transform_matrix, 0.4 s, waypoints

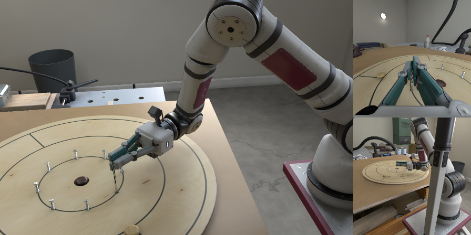R 854 -8 125, 74 67 -1, 68 -74 1, 3. Camera 791 643 605, -10 -86 -50, -99 12 -1
matrix: 0.001 0.675 0.738 0.854 0.017 -0.738 0.675 -0.008 1.000 0.012 -0.012 0.125; gripper: 0.003

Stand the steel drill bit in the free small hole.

matrix: 0.002 0.676 0.737 0.854 0.017 -0.737 0.675 -0.008 1.000 0.012 -0.013 0.116; gripper: 0.000
